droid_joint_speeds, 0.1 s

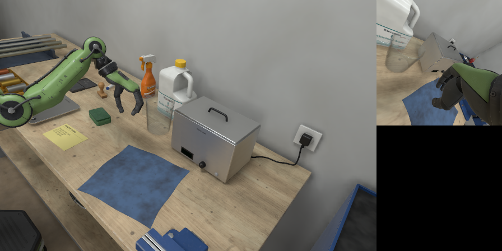R joints 32 36 91 -101 31, 544 -479 185, -15 -16 -98, 67 -74 2, 28, tips 15 26 124, 21 68 125, 4 68 125, -12 69 122. Torso joints 821. Camera 70 -1100 663, 66 49 -56, 65 -75 11

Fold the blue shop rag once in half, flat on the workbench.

[0.05, 0.01, -0.01, -0.03, -0.03, 0.71, 0.000, 0.000, 0.000, 0.000, 0.000, 0.000, 0.000, 0.000, 0.000, 0.000, 0.000, 0.000, -0.069]
